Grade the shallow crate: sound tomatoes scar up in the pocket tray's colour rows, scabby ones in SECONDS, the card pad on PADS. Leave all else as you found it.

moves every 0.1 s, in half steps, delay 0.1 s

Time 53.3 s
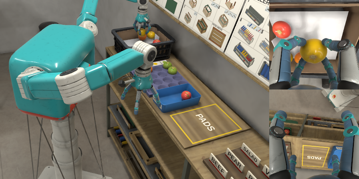C535 R513683493499600500526500597126t500427623i572500623m500572623r428500623e459634447 L524703701502600507463507407047t500530623i530500623m500469623r469500623e452638700

L550486406497502500500
L551490404
L550502406498500499500
L549518410
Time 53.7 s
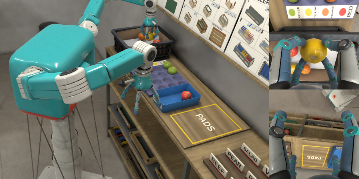C535 R513682494500600500526500597126t500427623i572500623m500572623r428500623e459634447 L534702683502600505462506408047t500530623i530500623m500469623r469500623e466647701

L544544419
L539564430
L527582450497500500500
L519592466
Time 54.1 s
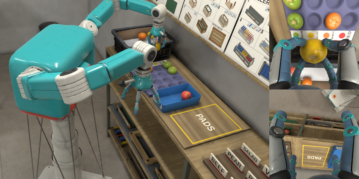C535 R514683493499600500526500597126t500427623i572500623m500572623r428500623e459634447 L544716665502600505462505407047t500530623i530500623m500469623r469500623e480659699

L508588481
L502578491
L501566496
L501552498
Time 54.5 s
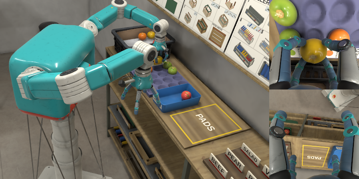C535 R513683493499600500526500597126t500427623i572500623m500572623r428500623e459634447 L546732663502600504462505407047t500530623i530500623m500469623r469500623e484667698

L500538500
L498528499
L498512499
hold
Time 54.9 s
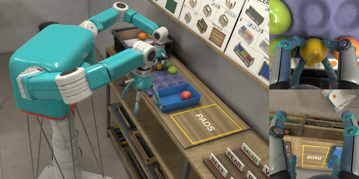C535 R513683494499600500526500597126t500427623i572500623m500572623r428500623e459634447 L546741662502600504462505407047t500530623i530500623m500469623r469500623e485671697

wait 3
Lt500495498i494500498m499507498r507500498
Lt500501500i499500500m500501500r501500500
L500494500t500502500i501500500m500498500r498500500
L499490502t500502500i502500500m500497500r497500500
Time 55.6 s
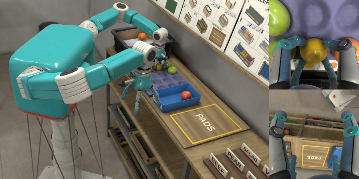C535 R513683494499600500526500597126t500427623i572500623m500572623r428500623e459634447 L546741662502600504462505407050t500531623i531500623m500468623r468500623e485670697

L497474500t500503500i504500500m500496500r497500500
L496454502t500508500i508500500m500493500r493500500
L495432509502500501500t500514500i514500500m500487500r487500500
L491418516m500489500
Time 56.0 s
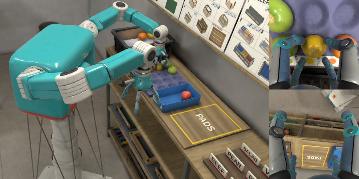C535 R513683493499600500526500597126t500427623i572500623m500572623r428500623e459634447 L546734663502600504462505407061t500537623i537500623m500462623r463500623e484666698

L488410529502500501500m500493500
L482412545503500503500
L478422563503500503500
L473438577502500504500
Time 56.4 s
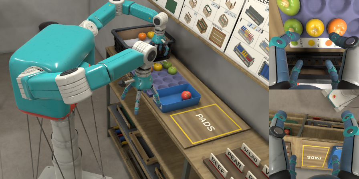C535 R513683493499600500526500597126t500427623i572500623m500572623r428500623e459634447 L543715670501600506462506408079t500546623i546500623m500454623r454500623e477657700

L470456587502500504500
L467470593
L467480596503500503500
L469486597503500503500
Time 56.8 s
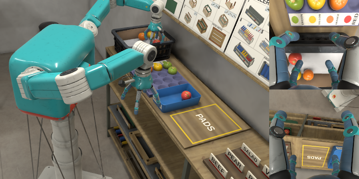C535 R513683494499600500526500597126t500427623i572500623m500572623r428500623e459634447 L537707690498600507462506408079t500547623i546500623m500454623r454500623e466648701

L469490600503500503500
L469492600
L468492599502500501500
L469494597e485498503
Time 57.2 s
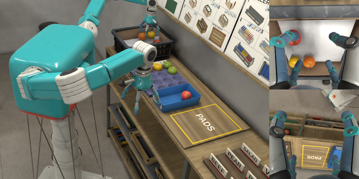C535 R513683494499600500526500597126t500427623i572500623m500572623r428500623e459634447 L530705711497600509462507408079t500547623i546500623m500454623r454500623e460642701

L472502600502500501500e495506503
L475510597
L478522587
L488530569
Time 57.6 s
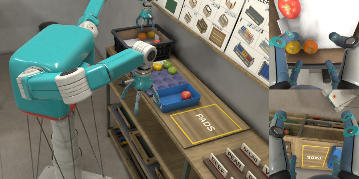C535 R513682494499600500526500597126t500427623i572500623m500572623r428500623e459634447 L524707735496600509462507408079t500547623i546500623m500454623r454500623e460644702

L498536546
L503534524
L502520510
hold
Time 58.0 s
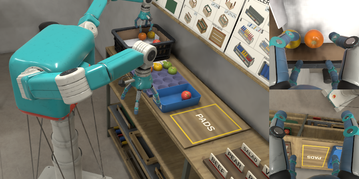C535 R513682494499600500526500597126t500427623i572500623m500572623r428500623e459634447 L524714741496599509462507408079t500547623i546500623m500454623r454500623e463648702

hold
hold
L499516502t500496500i496500500m500504500r504500500
L497536503t500495500i495500500m500505500r505500500
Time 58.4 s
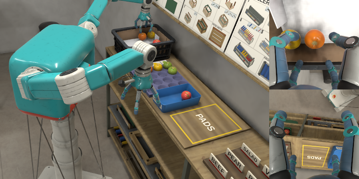C535 R513682493499600500526500597126t500427623i572500623m500572623r428500623e459634447 L524714742496599510462508408079t500546623i546500623m500454623r454500623e463648702

L496544502t500495500i495500500m500505500r505500500
L496540502500498500500t500495500i495500500m500505500r505500500
L497532503t500495500i495500500m500505500r505500500
L499524502t500495500i495500500m500505500r505500500
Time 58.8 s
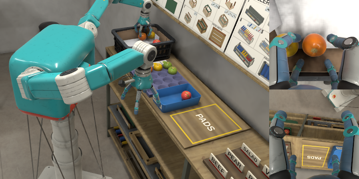C535 R513682493499600500526500597126t500427623i572500623m500572623r428500623e459634447 L523725742496599510463507408065t500539623i540500623m500460623r460500623e465651703

L499512502t500495500i495500500m500505500r505500500
Lt500495500i495500500m500505500r505500500
Lt500495500i495500500m500505500r505500500
Lt500495500i495500500m500505500r505500500
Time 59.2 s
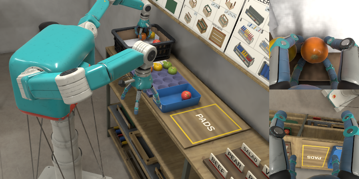C535 R513682493499600500526500597126t500427623i572500623m500572623r428500623e459634447 L523726742496599510463508408054t500533623i534500623m500466623r466500623e465652703

Lt500495500i495500500m500505500r505500500
Lt500499500i499500500m500502500r501500500
Lt500495498i494500498m500507498r506500498
Lt500492497i488500496m500512496r512500496
L497494500t500490496i486500495m500515495r514500495
L500476497i487500496m500514496r513500496
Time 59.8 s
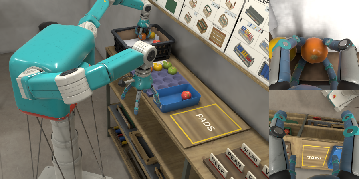C535 R513683494499600500526500597126t500427623i572500623m500572623r428500623e459634447 L523726742496599510463508408048t500531623i532500623m500469623r468500623e465651703

L501454493t500491497
L503434479
L505424460
L508428438
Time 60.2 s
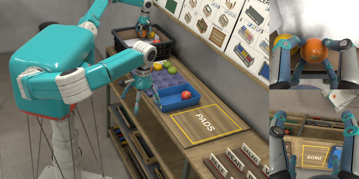C535 R513682494499600500526500597126t500427623i572500623m500572623r428500623e459634447 L524716739496599510463508408046t500530622i531500622m500469623r469500622e462646702

L510440421t500493498
L512456410
L513468403
L512478400
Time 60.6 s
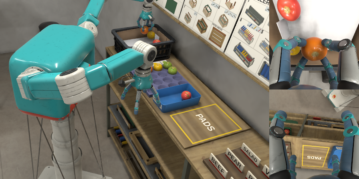C535 R513682494499600500526500597126t500427623i572500623m500572623r428500623e459634447 L527704718496599510463508408044t500529622i529500622m500471622r471500622e458642701

L512484397
L514488398
L514490398
L514490398
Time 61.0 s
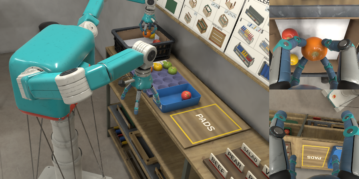C535 R513682494499600500526500597126t500427623i572500623m500572623r428500623e459634447 L530702699496599510463508408044t500529622i529500622m500471622r471500622e461643701

L512488397
L512488397
L512490400
L514496398e563538488
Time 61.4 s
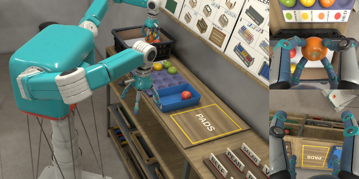C535 R513682494500600500526500597126t500427623i572500623m500572623r428500623e459634447 L533700673496599510463507408044t500529622i529500622m500471622r471500622e471651701

L514502398
L513516403
L510534408
L510556421
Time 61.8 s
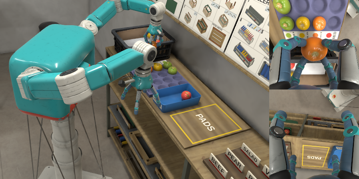C535 R513683493500600500526500597126t500427623i572500623m500572623r428500623e459634447 L536705652495599509463507407044t500529622i529500622m500471622r471500622e486660696

L509574437
L505584457
L501588474
L500582487
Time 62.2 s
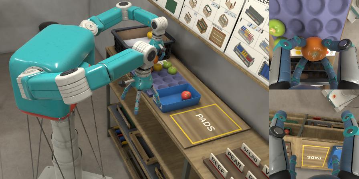C535 R513683493499600500526500597126t500427623i572500623m500572623r428500623e459634447 L538720642495599510463507407044t500529622i529500622m500471622r471500622e493670691

L500572494i490501497r510501497
L498560499
L497548500
L498536499i490501497r510501497
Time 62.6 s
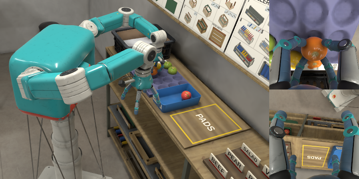C535 R513683493499600500526500597126t500427623i572500623m500572623r428500623e459634447 L538736641495599509463507408044t500529622i529500622m500471622r471500622e494676691

L500524500i490501497r510501497
L499512502i490501497r510501497
Li490501497r510501497
Li490501497r509501497
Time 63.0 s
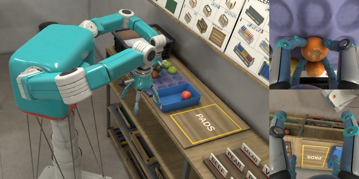C535 R513682493500600500526500597126t500427623i572500623m500572623r428500623e459634447 L538740641496599509463507408044t500529622i529500622m500471622r471500622e494678691

Li490501497r509501498
Lt500495498i492501498m500508497r507501498
L497504500t500498500i497500500m500503500r502500500
Lt500501500i501500500m500499500r499500500
L497502500t500502500i502500500m500498500r498500500
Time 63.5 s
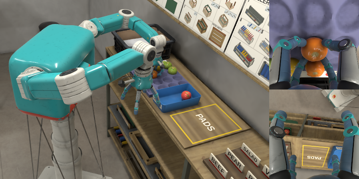C535 R513683493500600500526500597126t500427623i572500623m500572623r428500623e459634447 L538740641496599509463507407045t500529622i530500622m500470623r470500622e494678691

L497498500t500503500i503500500m500497500r497500500
L497478500t500504500i504500500m500496500r496500500
L499454502t500512500i514500500m500486500r487500500
L498430506501500498500t500514501i514500501m500486500r486500501
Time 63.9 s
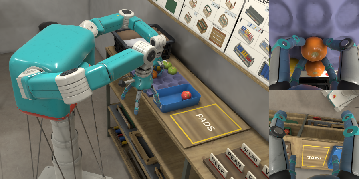C535 R513683493499600500526500597126t500427623i572500623m500572623r428500623e459634447 L538736641495599509463507408058t500536622i536500622m500464623r465500622e494676691

L498414514
L496408529503500497500m500495500
L496408544504500495500
L495420561504502493500
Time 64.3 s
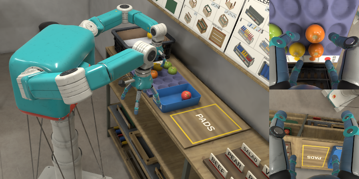C535 R513683493499600500526500597126t500427623i572500623m500572623r428500623e459634447 L538720645498599511463509408078t500546623i546500623m500454623r454500623e490666694

L493436579504502493500
L493456591505500494500
L493472600507500492500
L494484603505500491500
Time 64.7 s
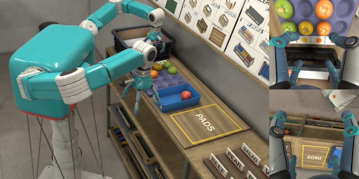C535 R513682494499600500526500597126t500427623i572500623m500572623r428500623e459634447 L537708663503599514463514408078t500546623i546500623m500454623r454500623e476655700

L492490604505500491500
L492494604507500492500
L494496603507500492500
L494496603505500491500
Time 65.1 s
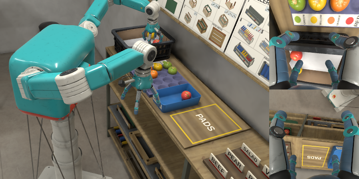C535 R513682494499600500526500597126t500427623i572500623m500572623r428500623e459634447 L536706688510598519464521409078t500546623i546500623m500454623r454500623e462644701

L492496604505500491500
L492494604505502491500e467480498
L494496603507502492500
L495498604505500491500
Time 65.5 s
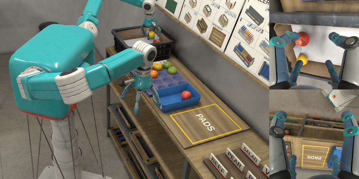C535 R513682494500600500526500597126t500427623i572500623m500572623r428500623e459634447 L535705711517596522464527410078t500546623i546500623m500454623r454500623e455639700

L492502604505500491500
L494504603505500494500
L496512600505500494500
L501524588
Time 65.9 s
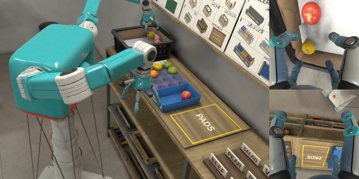C535 R513682493500600500526500597126t500427623i572500623m500572623r428500623e459634447 L534706731521595525466531411078t500546623i546500623m500454623r454500623e455639701

L503534574
L504536548
L503532524
L501518508
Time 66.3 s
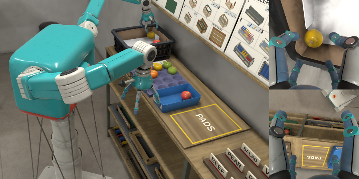C535 R513683494499600500526500597126t500427623i572500623m500572623r428500623e459634447 L535714745522594526466532412078t500546623i546500623m500454623r454500623e460645702

L500504503
hold
hold
L505516504t500496500i496500500m500504500r504500500
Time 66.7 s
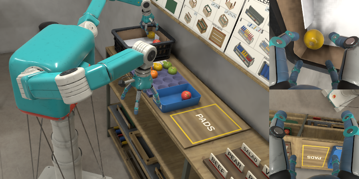C535 R513682493499600500526500597126t500427623i572500623m500572623r428500623e459634447 L535715746522594526466532412078t500546623i546500623m500454623r454500623e460645702

L508534509t500495500i495500500m500505500r505500500
L511542512t500495500i495500500m500505500r505500500
L511538512t500495500i495500500m500505500r505500500
L508530509t500495500i495500500m500505500r505500500
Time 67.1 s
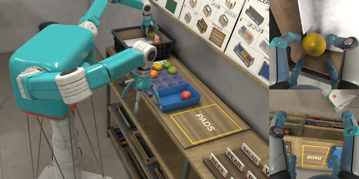C535 R513683494499600500526500597126t500427623i572500623m500572623r428500623e459634447 L537724748522594526466532412068t500541623i541500623m500459623r459500623e464650703

L505520507t500495500i495500500m500505500r505500500
L503510503t500495500i495500500m500505500r505500500
L500502500t500495500i495500500m500505500r505500500
Lt500494500i495500500m500505500r505500500
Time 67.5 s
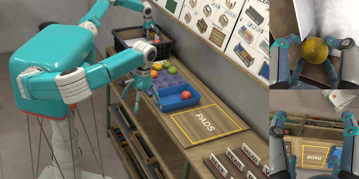C535 R513683494499600500526500597126t500427623i572500623m500572623r428500623e459634447 L538727749522594526466533412054t500534623i535500623m500465623r465500623e466652703

Lt500494500i495500500m500505500r505500500
Lt500494500i495500500m500505500r505500500
Lt500500499i495500500m500499500r501500500
Lt500496499i495500499m500505499r504500499
Lt500492497i491500497m500510497r510500497
L497494500t500488496i486500495m500516495r515500495
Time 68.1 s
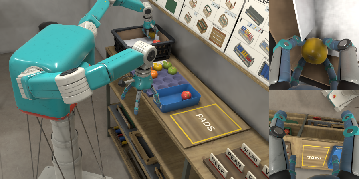C535 R513683494499600500526500597126t500427623i572500623m500572623r428500623e459634447 L538727749522594526466533412049t500531623i531500623m500467623r468500623e466652703

L494476495
L493452486t500490497m500514496
L492432469
L491422452
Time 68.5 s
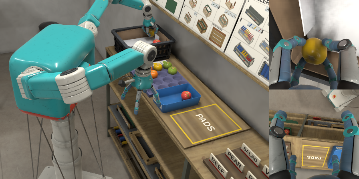C535 R513682494499600500526500597126t500427623i572500623m500572623r428500623e459634447 L537718745522594526466533412047t500530623i530500623m500469623r469500623e462647702

L493424431
L499436415
L505452402497500500500
L511468396
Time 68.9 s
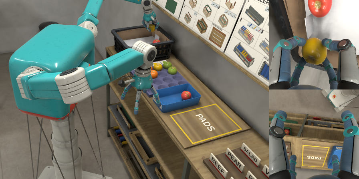C535 R513682493499600500526500597126t500427623i572500623m500572623r428500623e459634447 L537705727522594526466532412047t500529623i530500623m500469623r469500622e456640701

L512480394497500503500e504506501
L513488393
L517492391497500500500
L516494392497500500500
